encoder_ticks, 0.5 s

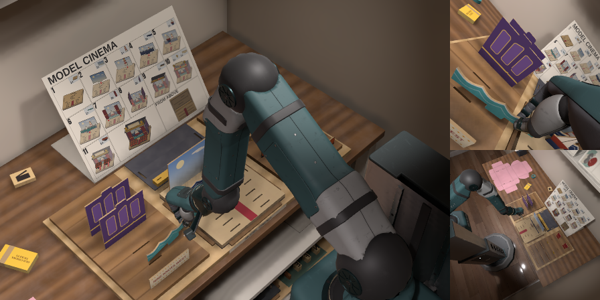R joints 92 55 119 -34 -7, 53 -500 81, -8 -6 -99, 6 -100 6, 0, tips 15 41 124, 16 54 126, 6 45 63. Torso joints 782. Base. Camera 644 315 1380, -45 -51 -73, -75 66 0
3095,2671,3402,1657,1967,0,15,41,124,16,54,126,6,45,63,782,0,0,2048

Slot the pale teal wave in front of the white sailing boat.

3092,2671,3402,1657,1968,0,15,48,122,18,44,123,6,45,63,782,-118,0,2047
